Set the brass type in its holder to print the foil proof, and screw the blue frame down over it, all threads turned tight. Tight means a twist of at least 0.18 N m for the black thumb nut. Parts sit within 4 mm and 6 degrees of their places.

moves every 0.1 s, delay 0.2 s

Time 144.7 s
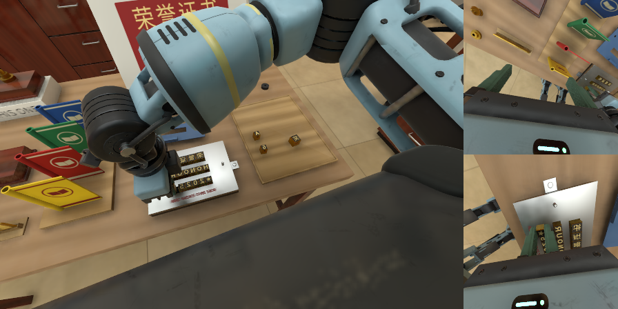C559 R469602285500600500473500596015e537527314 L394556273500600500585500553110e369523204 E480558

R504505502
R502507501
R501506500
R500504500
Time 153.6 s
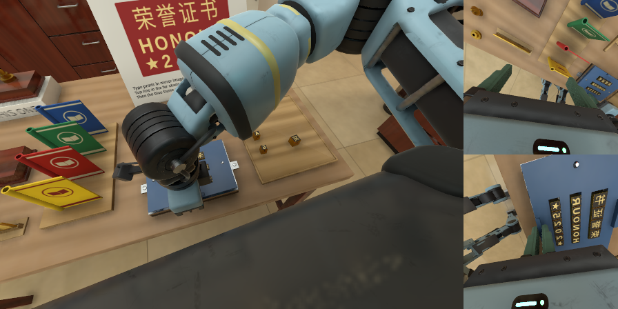C559 R483604280500600501473499596007e546526316 L394556273500600500585500553110e369523204 E480558

hold
R500501500
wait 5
R500501500500500500511
hold
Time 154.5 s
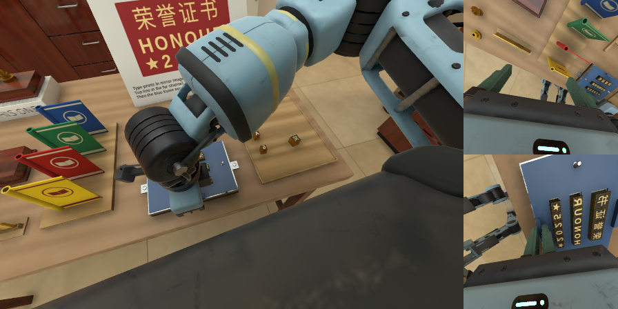C559 R483605280500600501472499596007e546526316 L394556273500600500585500553110e369523204 E480558

hold
hold
R500495500
R500487500
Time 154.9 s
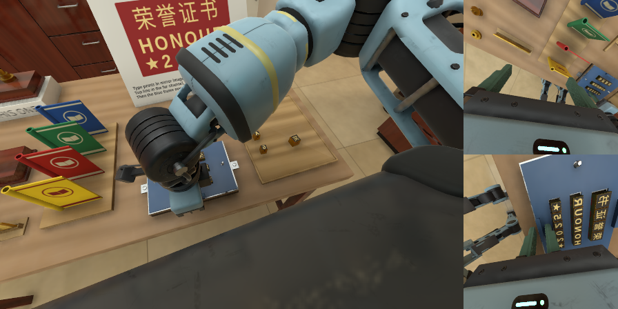C559 R483605280500600501473499596018e545526316 L394556273500600500585500553110e369523204 E480558

R501482502500501500522
R503482505499501500500
R508487515499501500500
R515494531500502500500
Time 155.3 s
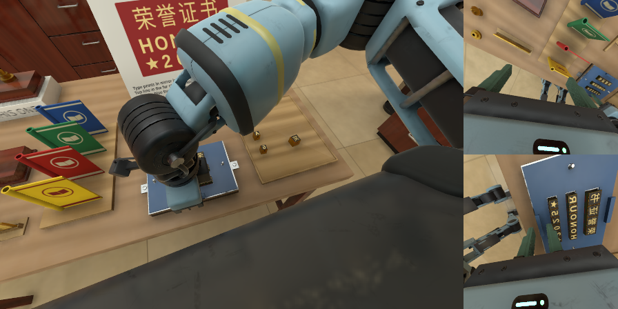C559 R484599281500600501473499596038e548523316 L394556273500600500585500553110e369523204 E480558

R522499545500503500500e538501506
R526501553500504500500e544501505
R528501556500504500500
R528501556500504500500
